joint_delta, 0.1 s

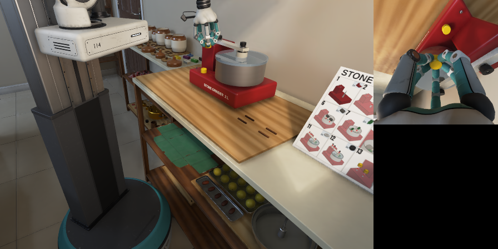R joints -64 25 113 -6 32 22, 303 466 1097, 12 12 -99, 68 72 17, 23, tips 0 -20 146, 19 -6 146, 12 15 146, -11 16 146, -18 -6 145. Torso joints 854. Base. Camera 755 -560 1347, -41 75 -53, 88 48 0

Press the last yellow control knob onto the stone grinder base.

R450517476509505496486t500520488i473507482m482477480r518480482l525508484
